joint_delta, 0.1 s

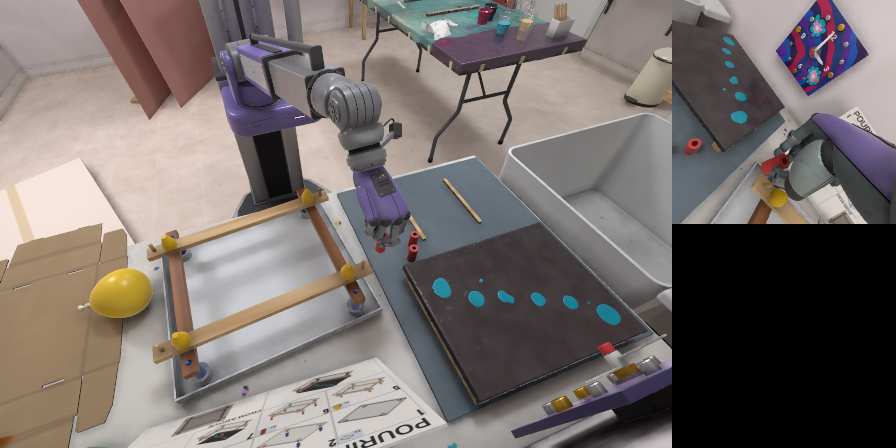R joints -8 104 217 -3 -66 -7, 832 107 178, 3 -13 -99, 98 22 0, 10, tips 15 35 121, 24 61 122, 6 60 122, -8 29 64, -17 31 56. Torso joints 513. Base. Camera 1147 -75 639, -62 19 -76, 32 95 -3

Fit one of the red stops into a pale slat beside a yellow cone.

R513498499461497553490t502517493i498490497m501491496r500500499l500500501 B500500500
